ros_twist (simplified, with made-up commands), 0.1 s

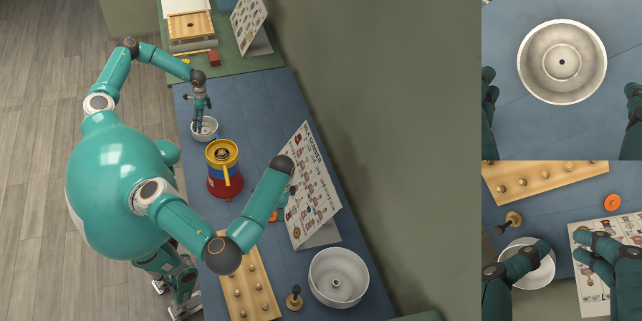R 331 -417 322, -1 1 -100, 50 87 0, 24, tips 0 -21 145, 12 20 146, -12 20 146. L 451 292 99, 0 0 -100, 79 61 0, 126, tips 0 79 144, 12 -78 144, -12 -78 145. Base. Camera -130 -961 1470, 33 54 -78, 83 -56 -4

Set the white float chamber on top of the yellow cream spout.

right_twist: {linear: {x: 0.000, y: 0.000, z: 0.000}, angular: {x: 0.00, y: 0.00, z: 0.00}}
right_gripper: {position: 0.024}
right_thumb: {thumb_x: 0.000, thumb_y: 0.000, thumb_z: 0.000}
right_index: {index_x: 0.000, index_y: 0.000, index_z: 0.000}
right_middle: {middle_x: 0.000, middle_y: 0.000, middle_z: 0.000}
left_twist: {linear: {x: -0.003, y: 0.003, z: -0.046}, angular: {x: 0.00, y: 0.00, z: 0.00}}
left_gripper: {position: 0.126}
left_thumb: {thumb_x: 0.000, thumb_y: 0.000, thumb_z: 0.000}
left_index: {index_x: 0.000, index_y: 0.000, index_z: 0.000}
left_middle: {middle_x: 0.000, middle_y: 0.000, middle_z: 0.000}
cmd_vel: {linear: {x: 0.000, y: 0.000}, angular: {z: 0.00}}
